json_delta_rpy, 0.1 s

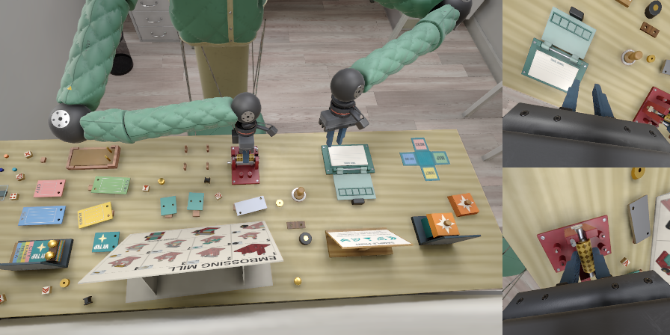R 588 90 870, 27 0 -96, 96 0 27, 24. L 584 380 951, 30 8 -95, 21 -98 -1, 25. Base. Camera 1026 57 1722, -42 5 -91, 5 100 4

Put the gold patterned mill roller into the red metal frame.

{"right": {"position": {"x": 0.0, "y": 0.0, "z": -2.3}, "grip": 0.12}}
